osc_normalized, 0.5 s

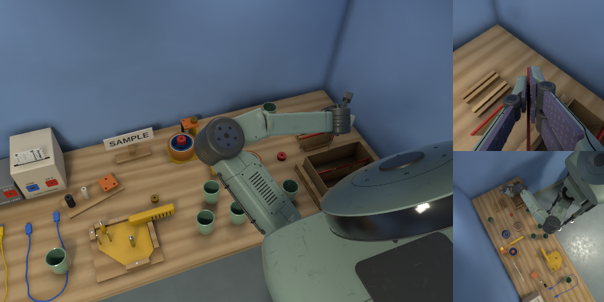R 659 -343 158, 53 -56 -64, -73 -68 0, 2. Base. Camera -33 351 1031, 60 -25 -76, -36 -93 3

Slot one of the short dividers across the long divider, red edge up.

[-0.244, 0.005, -0.007, -0.035, -0.028, 0.561, 1.00, 0.000, 0.000, 0.000]
